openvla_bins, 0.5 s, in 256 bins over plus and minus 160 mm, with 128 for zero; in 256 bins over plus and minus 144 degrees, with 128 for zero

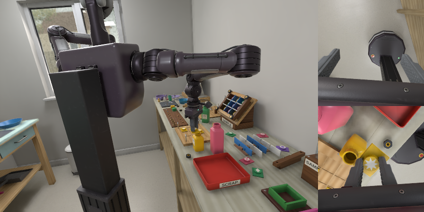R 194 119 870, 10 95 29, -65 28 -70, 28. L -300 -172 1152, 10 95 29, 92 3 -39, 110. Base. Camera 552, -10 -95 -30

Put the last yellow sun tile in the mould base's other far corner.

125 121 231 128 125 127 55 127 128 128 128 128 128 255 128 128 128
